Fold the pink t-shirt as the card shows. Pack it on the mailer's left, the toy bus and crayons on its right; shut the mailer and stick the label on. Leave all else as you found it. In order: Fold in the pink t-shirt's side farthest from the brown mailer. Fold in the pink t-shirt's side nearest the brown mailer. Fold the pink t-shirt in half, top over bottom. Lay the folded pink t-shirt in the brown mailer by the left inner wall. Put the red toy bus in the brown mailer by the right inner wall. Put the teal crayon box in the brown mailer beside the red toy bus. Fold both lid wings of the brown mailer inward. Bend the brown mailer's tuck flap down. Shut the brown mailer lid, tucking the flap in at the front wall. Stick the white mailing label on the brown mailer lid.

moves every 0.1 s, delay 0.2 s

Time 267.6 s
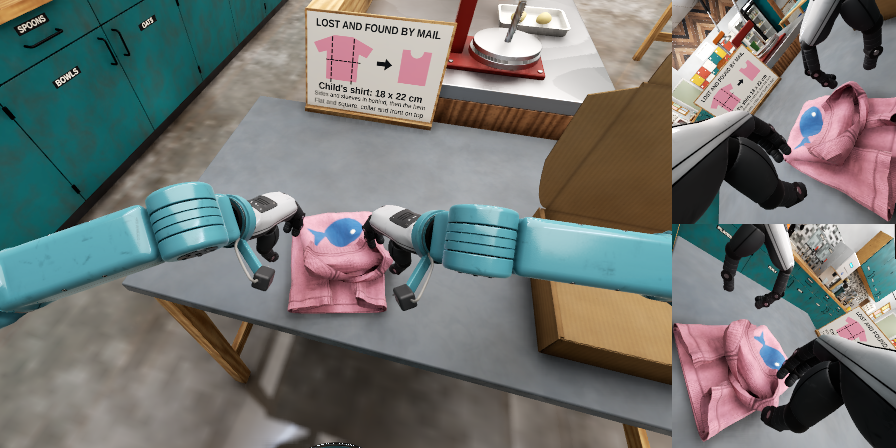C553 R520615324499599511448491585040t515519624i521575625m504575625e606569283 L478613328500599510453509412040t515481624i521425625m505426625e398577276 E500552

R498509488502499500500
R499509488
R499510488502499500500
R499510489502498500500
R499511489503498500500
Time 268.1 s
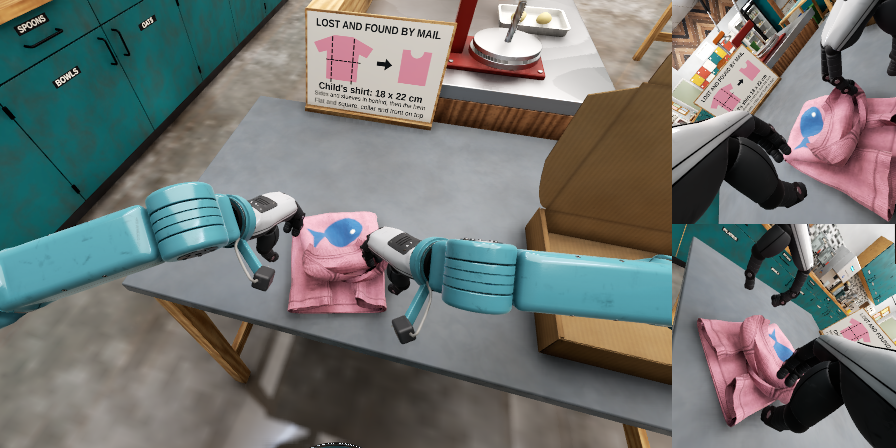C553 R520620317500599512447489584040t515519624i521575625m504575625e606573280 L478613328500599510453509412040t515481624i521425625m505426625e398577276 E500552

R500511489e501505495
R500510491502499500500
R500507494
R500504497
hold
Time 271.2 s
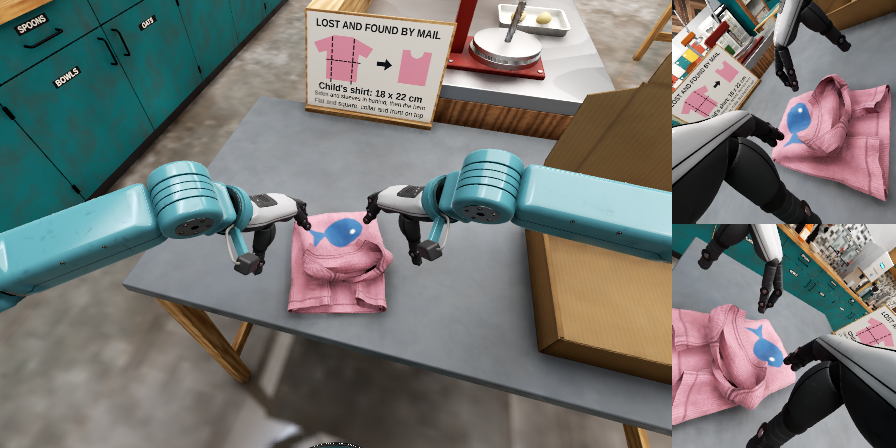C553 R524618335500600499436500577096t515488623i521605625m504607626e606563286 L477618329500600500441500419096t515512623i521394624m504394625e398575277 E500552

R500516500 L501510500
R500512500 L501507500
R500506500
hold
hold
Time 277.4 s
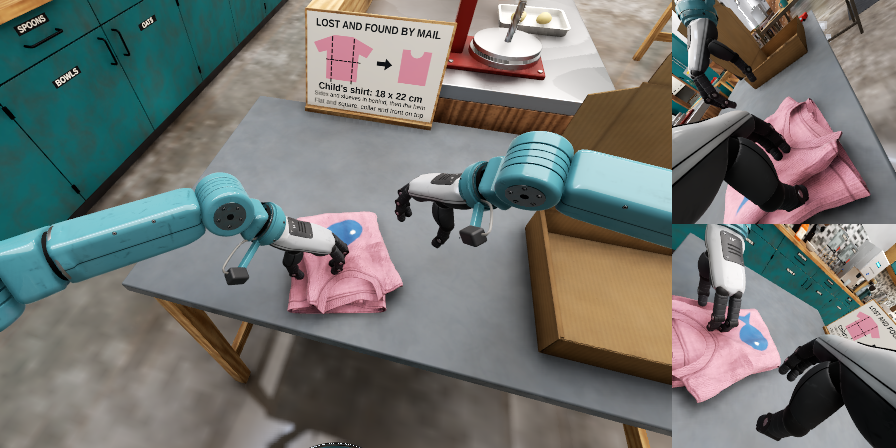C553 R536613337500600500436500577060t515510625i521584626m504585625e614558281 L492630325505600500403505477046t515484624i521423625m505423625e405575283 E500552

Li500504500m499504500
L498501500t500497500i500504500m500504500
Lt500497500i500504500m500504500
L498500500t500497500i500504500m500504500
Lt500497500i500504500m500504500
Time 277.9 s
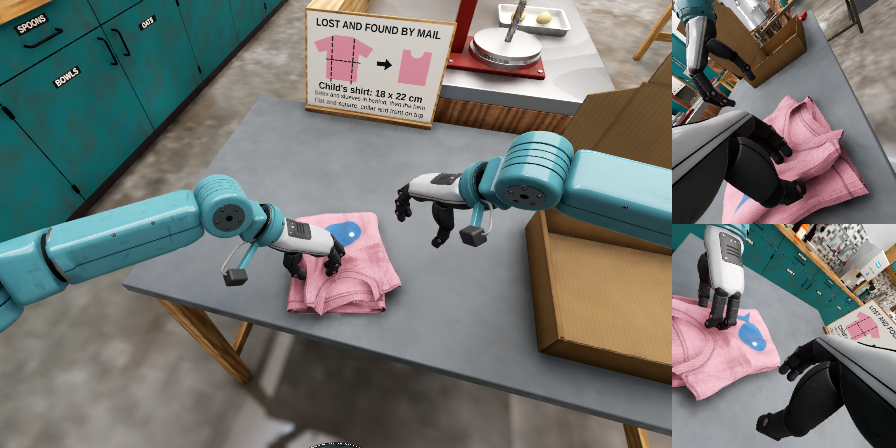C553 R536612337500600500436500577060t515510625i521584626m504585625e614558281 L491631325505600500403505477033t516478624i521430625m504429625e405575283 E500552

L499500500t499497500i500504500m500504500
L499500500t499496500i500504500m500504500
L498500500i500504500m500505500
L498500500t500496500i500504500m500505500
Lt500496500i500505500m500505500
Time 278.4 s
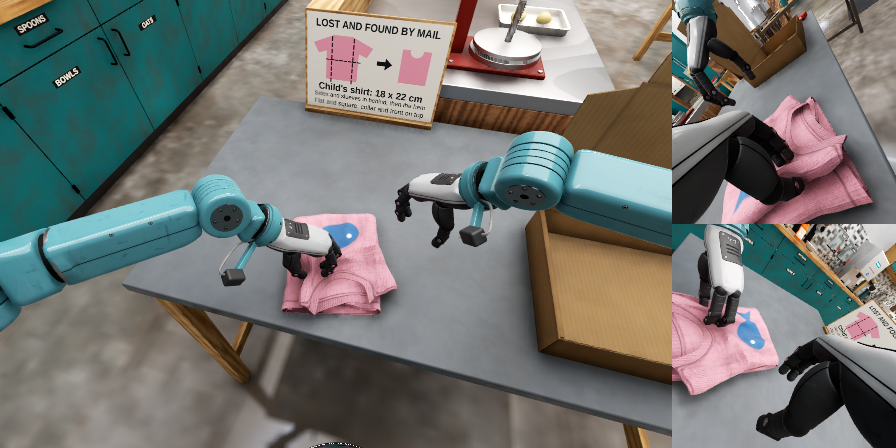C553 R536613337500600500436500577060t515510625i521584626m504585625e614558281 L490631325505600500403505477023t515473624i521435625m504434625e404575282 E500552

L499500500t500496500i500505500m500505500
L498500500t500496500i500505500m500505500
Lt500496500i500505500m500505500
Lt500496500i500505500m500506500
Lt500496500i500506500m500506500
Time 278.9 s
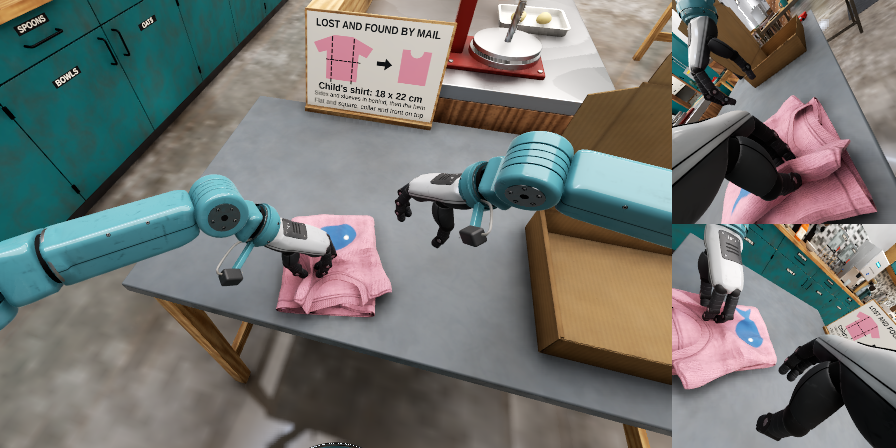C553 R536613337500600500436500577060t515510625i521584626m504585625e614558281 L489631325505600500403505477011t515468624i521442625m504441626e404575282 E500552

Lt500495500i500506499m500506499
Lt500495500i500507499m500507499
Lt500493500m500507499
Lt500495499i499502499m501502499
Lt501485496i499509497m501506497
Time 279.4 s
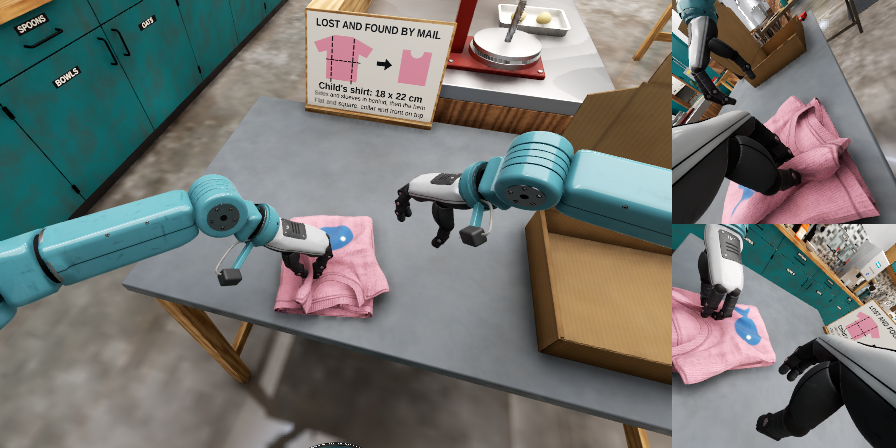C553 R536613337500600500436500577060t515510625i521584626m504585625e614558281 L489631325505600500403505477002t515465625i522448626m504447626e404575282 E500552

L500501500t502477491i498514494m501509495
Lt502473490i498518493m501511495
hold
hold
hold
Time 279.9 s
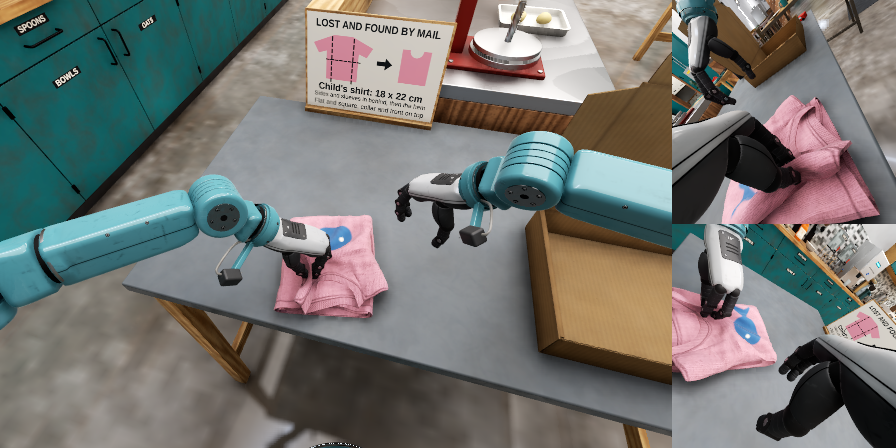C553 R536612337500600500436500577060t515510625i521584626m504585625e614558281 L489631325505600500403505477000t515464626i521449626m504449626e404575282 E500552

L500497500
L499494500
L499492501
L499492501
L499492501
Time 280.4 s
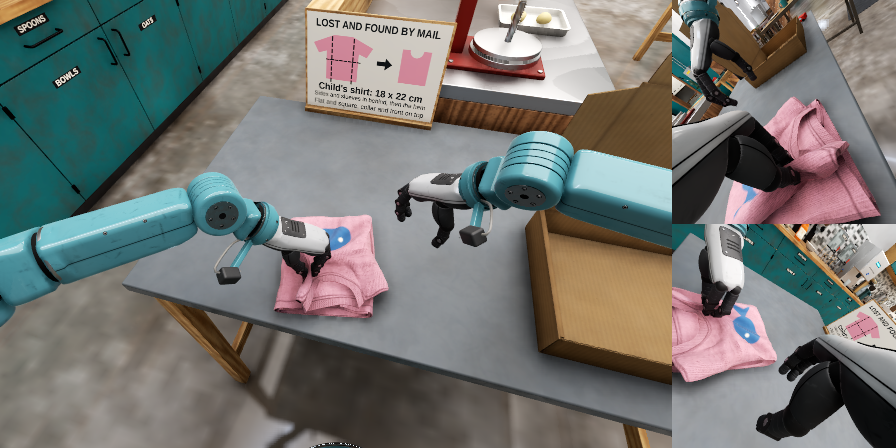C553 R536612337500600500436500577060t515510625i521584626m504585625e614558281 L489629324505600500403505477000t514464626i519449626m505450626e403574282 E500552

L499492501
L499492501
L499493500
L499496500
hold
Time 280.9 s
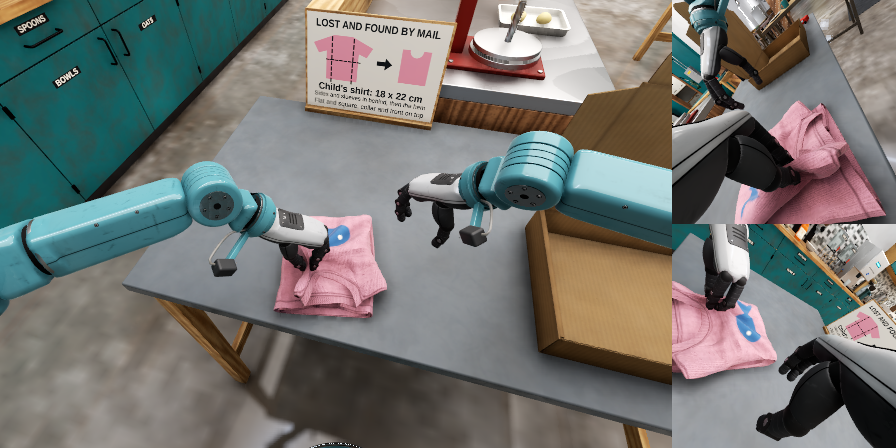C553 R536612337500600500436500577060t515510625i521584626m504585625e614558281 L488625325505600500403505477000t514464626i519449626m505450626e403572283 E500552

hold
L500497500
L500494500500501500500
L499491500
L498490500500501500500
L498491500500501500500
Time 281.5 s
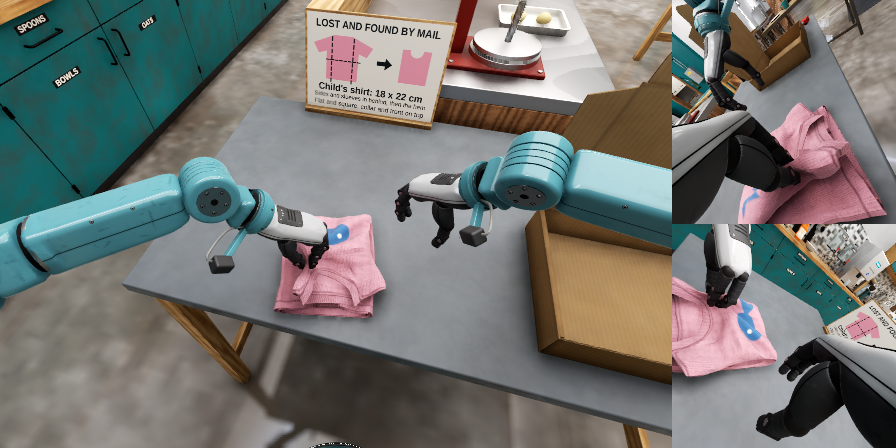C553 R536612337500600500436500577060t515510625i521584626m504585625e614558281 L488623325505600500403505477000t514464626i519449626m505450626e402571283 E500552

L497492501500502500500
L497495501500502500500
L496497501500502500500
L496499500500502500500
L495500500500502500500
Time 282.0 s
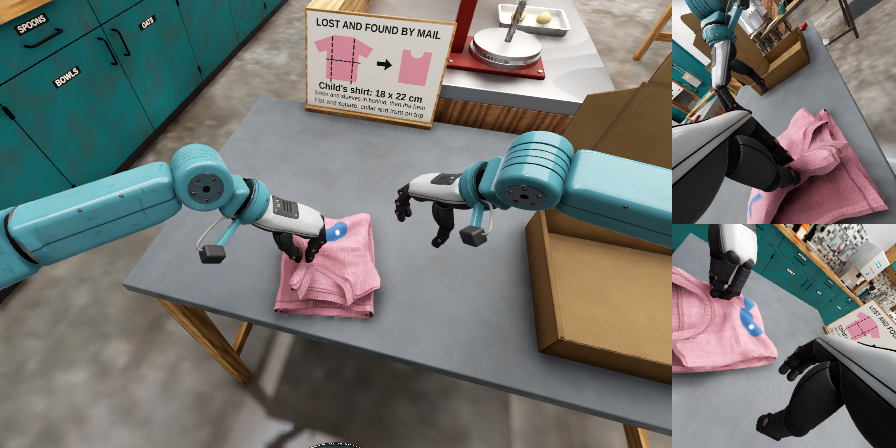C553 R536612337500600500436500577060t515510625i521584626m504585625e614558281 L487619325505600500402505480000t514464626i519449626m505450626e401570283 E500552

L494501500500503500500
L494501500500503500500
L494501501500503500500
L494501500500503500500
L494502500501503500500
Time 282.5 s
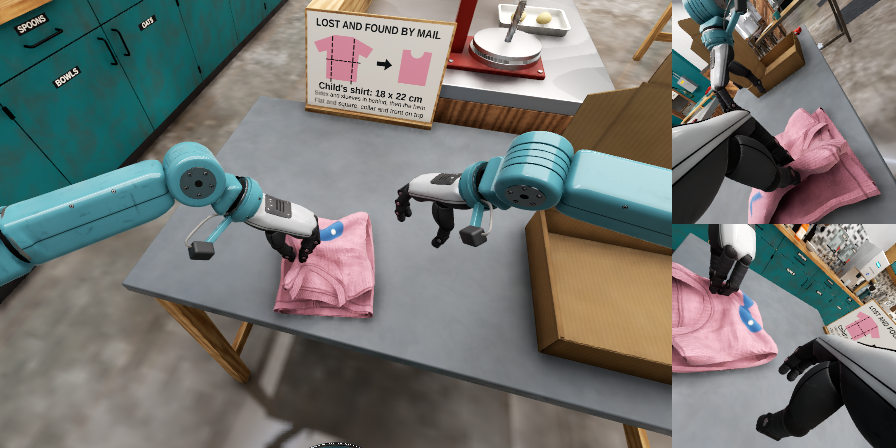C553 R536612337500600500436500577060t515510625i521584626m504585625e614558281 L484619325505600500401505484000t514464626i519449626m505450626e400569283 E500552

L495502500
L497501501500501500500
hold
L500500500
hold
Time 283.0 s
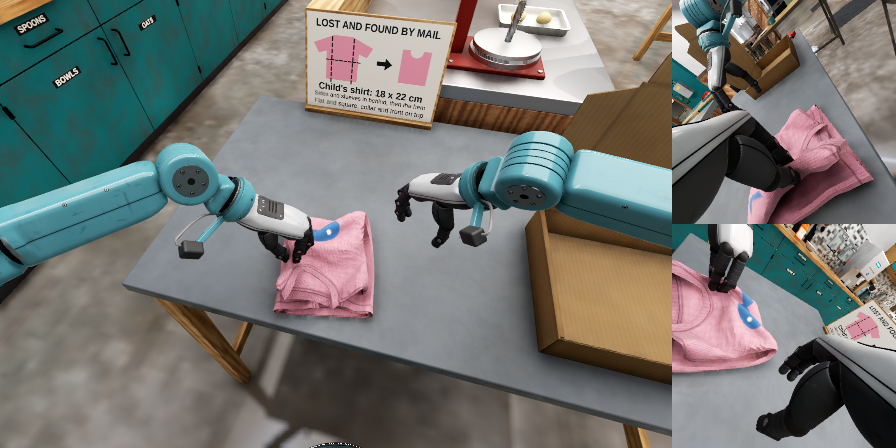C553 R536612337500600500436500577060t515510625i521584626m504585625e614558281 L482620325506600500401506489000t514464626i519449626m505450626e399569282 E500552

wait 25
L501502500
L502504499500501500500
L503506498500502500500
L504507498500503500500
L503507499500503500500
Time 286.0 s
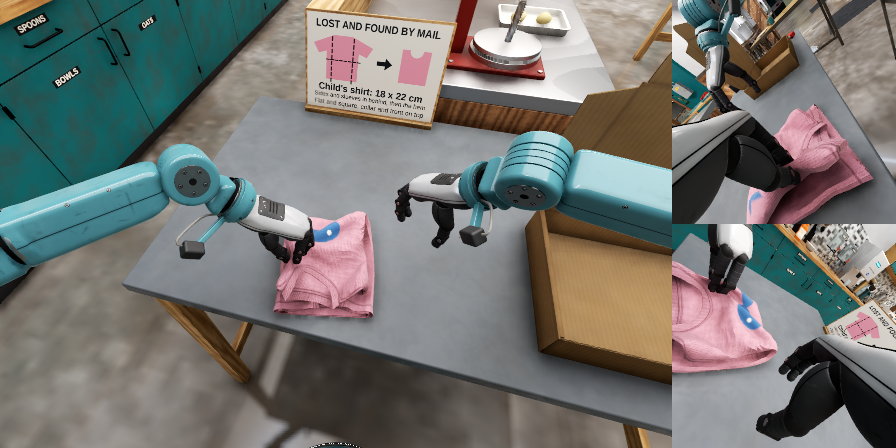C553 R536612337500600500436500577060t515510625i521584626m504585625e614558281 L482620325505600500401505489000t514464626i519449626m505450626e399569282 E500552

L502507499500503500500
L501508499
L500508499500502500500
L499508500500502500500
L499508500500502500500
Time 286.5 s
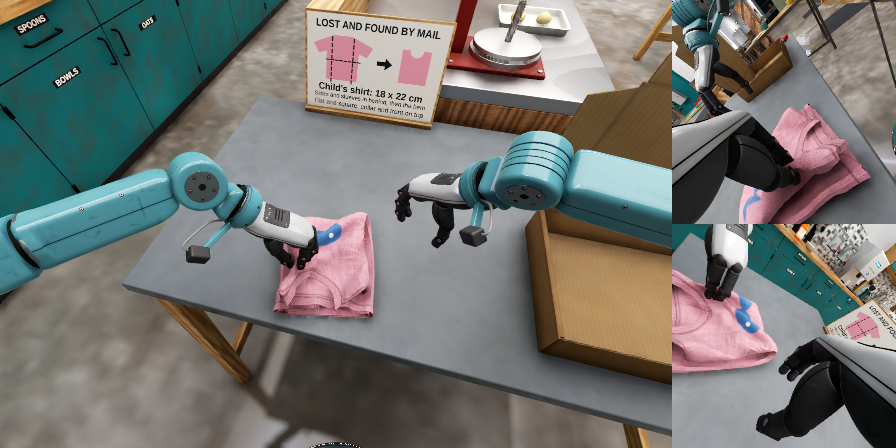C553 R536612337500600500436500577060t515510625i521584626m504585625e614558281 L483624325506600500400506494000t514464626i519449626m505450626e401571282 E500552

L499508499501502500500
L499508499501502500500
L499507499
L499505500500501500500
L499503500
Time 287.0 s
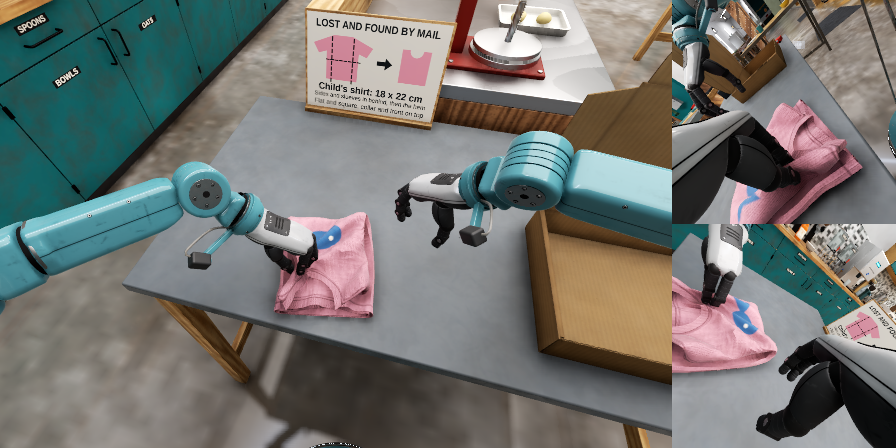C553 R536612337500600500436500577060t515510625i521584626m504585625e614558281 L483628324506600501400506498000t514464626i519449626m505450626e402573282 E500552

hold
hold
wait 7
Lt503475490i501516493m499508495
Lt502488495i502504498m499497498
Lt501511499i502481502m499483500
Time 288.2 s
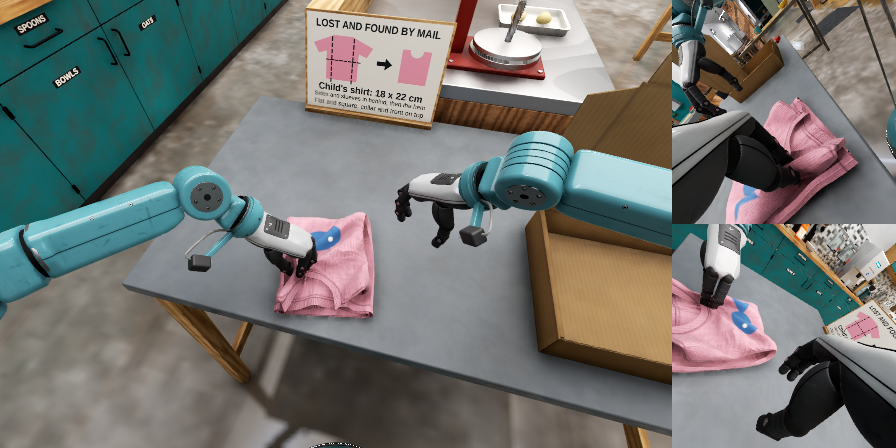C553 R536612337500600500436500577060t515510625i521584626m504585625e614558281 L483630324506600501400506499000t514464626i519449626m505450626e402574281 E500552

Lt501526499i503470500m500472500
Lt500530500i502467499m500470500
Lt500520499i501481498m500480499
Lt500507499m500491499
Lt500501500i500499500
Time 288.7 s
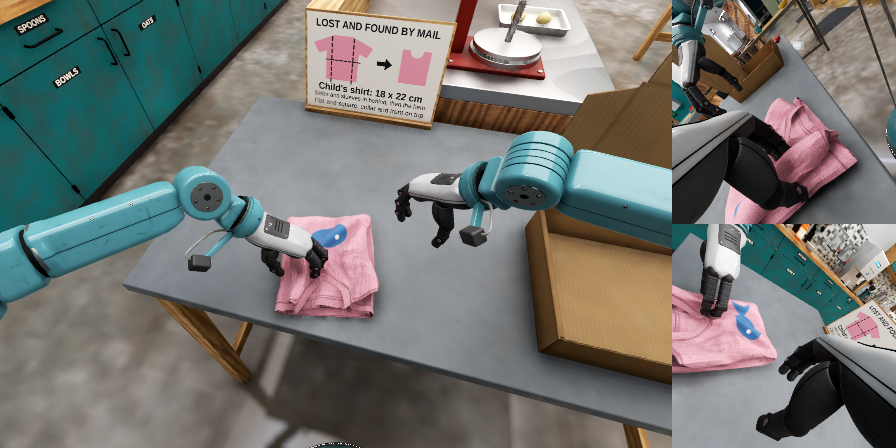C553 R536612337500600500436500577060t515510625i521584626m504585625e614558281 L483630324506600501400506499053t515487625i521419626m504420626e402574281 E500552

hold
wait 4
L500499500
hold
hold
L499500500
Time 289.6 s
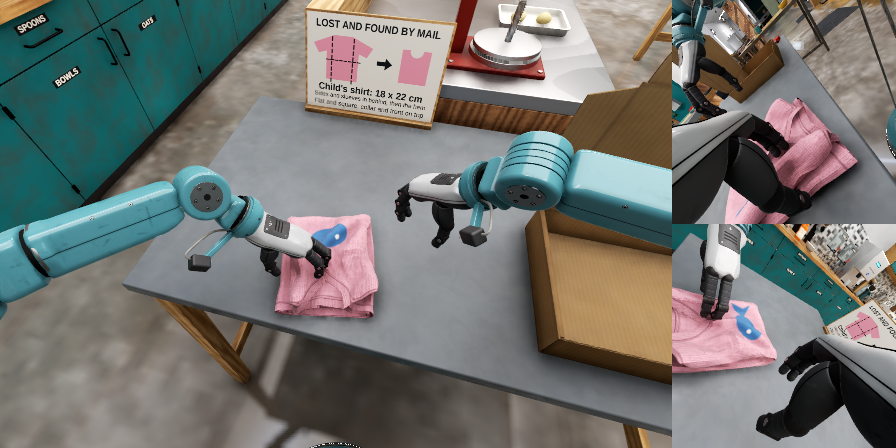C553 R536612337500600500436500577060t515510625i521584626m504585625e614558281 L483630324506600501400506499060t515491624i521415625m504415625e402574281 E500552

hold
hold
hold
L499499500
hold
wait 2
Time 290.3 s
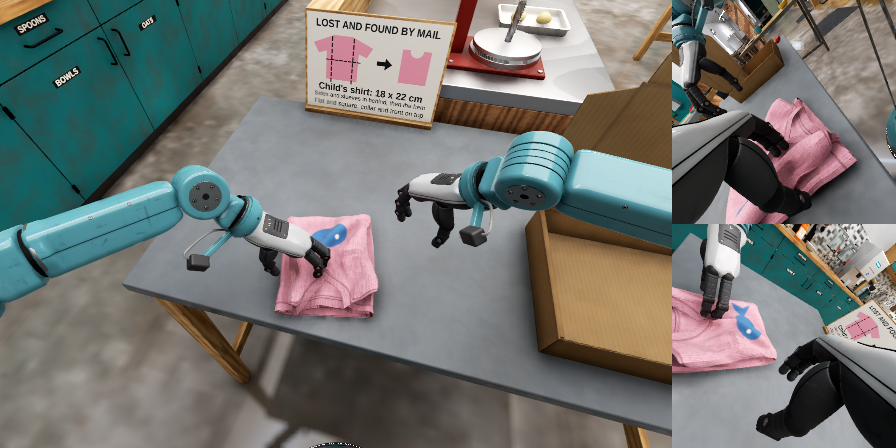C553 R536613337500600500436500577060t515510625i521584626m504585625e614558281 L482629324506600501400506499060t515491624i521415625m504415625e402573281 E500552

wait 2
L499499500
L499496500e499495503
L500492500
L500488500
L499484502
L498481504500496501500
L495480506499492502500
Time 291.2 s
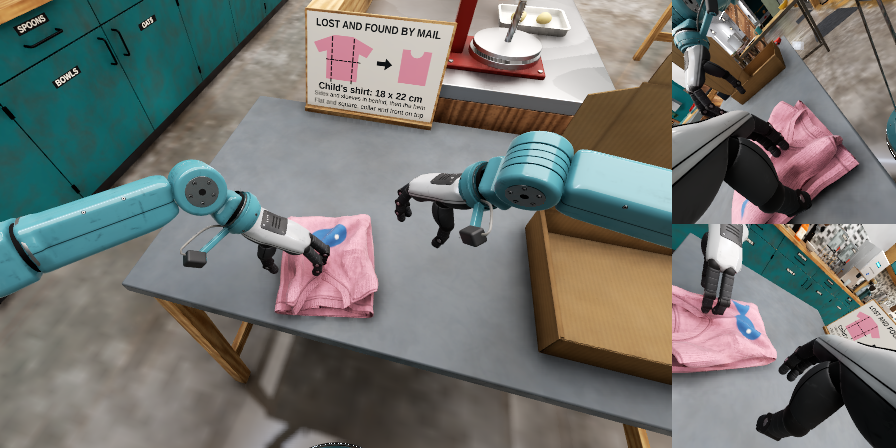C553 R536612337500600500436500577060t515510625i521584626m504585625e614558281 L482626324506600501400506499060t515491624i521415626m504415625e400571282 E500552

L491481511499489503500
L487484514499487503500
L485489516500486502500
L486493515500487502500
L491496510500492501500
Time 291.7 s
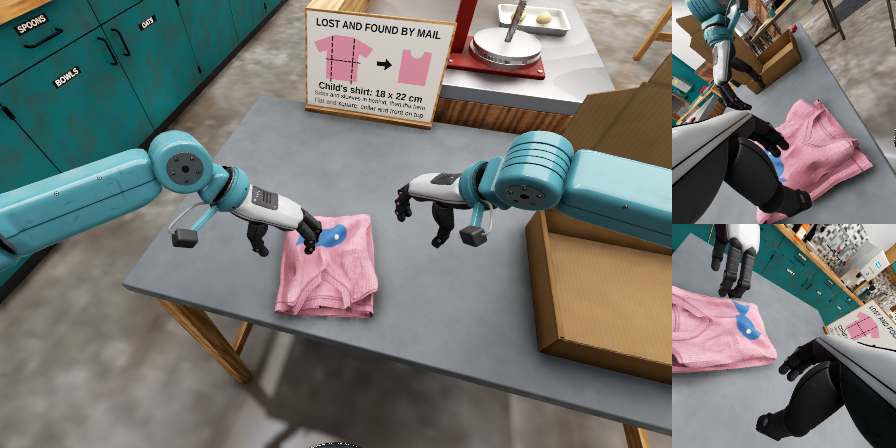C553 R536612337500600500436500577060t515510625i521584626m504585625e614558281 L478617329502600500401502484060t515491624i521415626m504415625e398566283 E500552

hold
hold
Rt500499500i500501500 L500500500500500500500t500501500
R496501502500501500500t500497500i500502500m500502500 L501500501500497500500t500503500i500498500m500498500
R492501505500503501500 L501500504500494500500
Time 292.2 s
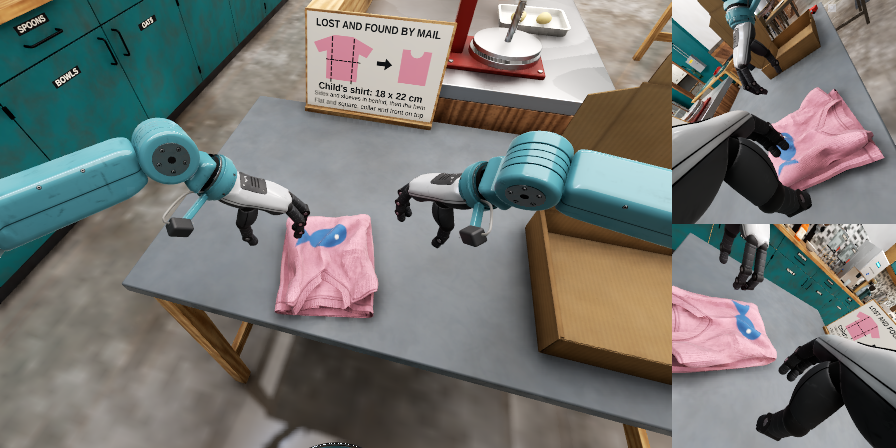C553 R536612337500600500436500577060t515510625i521584626m504585625e614558281 L474615333500600500404500472060t515491624i521415626m504415625e396565282 E500552

R489502508500504501500 L502501506500491499500
R486503509500505501500 L502501508499489498500
R485503510500506502500e486504511 L503501508499487498500
R484503510500506502500e486504510 L502502509500486498500
R484504510500506502500e486505510 L503502509500485498500
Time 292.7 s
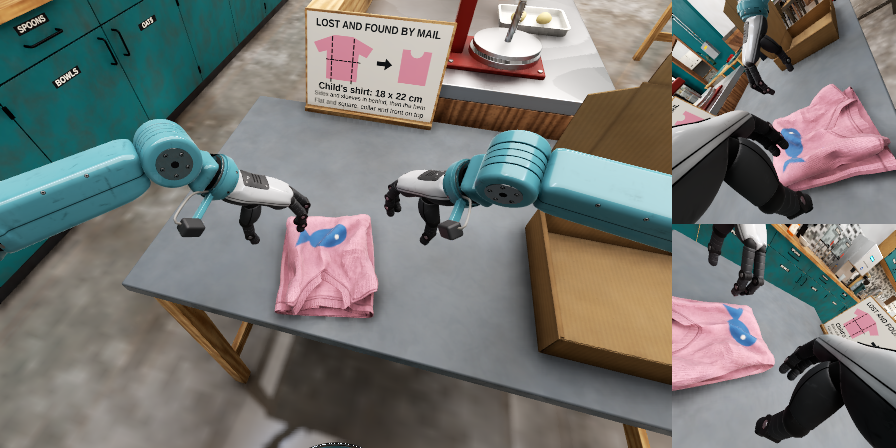C553 R531614340498600499441499581064t515507625i521586626m504586625e610560284 L475615336502600499409501458065t515493625i521414626m504414625e396565282 E500552

R485504509500507502500 L502503508499485498500
R486504509500507502500 L502503508499485498500
R487504508500506502500 L502502508500485498500e503502500
R487504507500506502500 L502502508500486498500
R487504506500507502500 L502503508500486498500
